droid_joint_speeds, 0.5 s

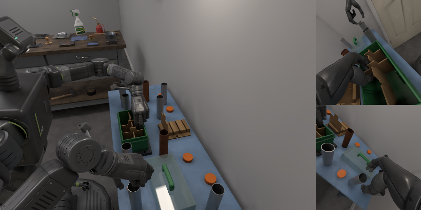R joints 103 89 -72 128 -94 75 -150, 407 -346 171, 0 0 -100, 98 17 0, 51, tips 15 13 124, 24 80 126, 6 80 125, -10 41 66, -22 39 59. L joints 91 34 -80 97 107 -58 -31, 475 -1 81, -3 -13 -99, -2 99 -13, 15, tips 15 -32 124, 24 -61 125, 6 -62 125, -10 -40 66, -21 -39 59. Torso joints 191. Base. Camera 398 -667 659, 21 79 -57, 97 -26 0

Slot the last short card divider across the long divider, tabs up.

[0.00, 0.00, 0.00, 0.00, 0.00, 0.00, 0.00, 0.46, 0.000, 0.000, 0.000, 0.000, 0.000, 0.000, 0.000, 0.000, 0.000, 0.000, 0.000, 0.000, 0.000, 0.000, 0.000, 0.24, 0.02, -0.03, 0.02, -0.11, 0.01, 0.53, 0.84, 0.000, 0.000, 0.000, 0.000, 0.000, 0.000, 0.000, 0.000, 0.000, 0.000, 0.000, 0.000, 0.000, 0.000, 0.000, 0.001, 0.000, 0.000, 0.000]
